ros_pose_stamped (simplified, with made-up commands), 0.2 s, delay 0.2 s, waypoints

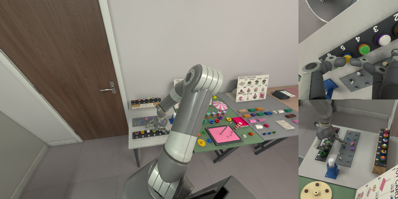R 380 -238 31, 0 -1 -100, 85 53 -1, 8, tips 0 -18 153, 30 121 160, 0 13 155, -30 117 163. Camera 8 113 826, 64 -41 -65, -54 -84 0
pose: {position: {x: 0.3802, y: -0.2378, z: 0.0312}, orientation: {x: 0.485, y: 0.875, z: -0.004, w: 0.000}}
gripper: {position: 0.0079}
thumb: {thumb_x: 0.0000, thumb_y: -0.0180, thumb_z: 0.1531}
index: {index_x: 0.0303, index_y: 0.1211, index_z: 0.1601}
middle: {middle_x: 0.0000, middle_y: 0.0132, middle_z: 0.1549}
ring: {ring_x: -0.0303, ring_y: 0.1173, ring_z: 0.1634}

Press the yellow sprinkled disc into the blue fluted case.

pose: {position: {x: 0.3803, y: -0.2378, z: 0.0332}, orientation: {x: 0.485, y: 0.875, z: 0.001, w: 0.000}}
gripper: {position: 0.0074}
thumb: {thumb_x: 0.0000, thumb_y: -0.0187, thumb_z: 0.1579}
index: {index_x: 0.0303, index_y: 0.1165, index_z: 0.1636}
middle: {middle_x: 0.0000, middle_y: 0.0134, middle_z: 0.1595}
ring: {ring_x: -0.0303, ring_y: 0.1207, ring_z: 0.1603}
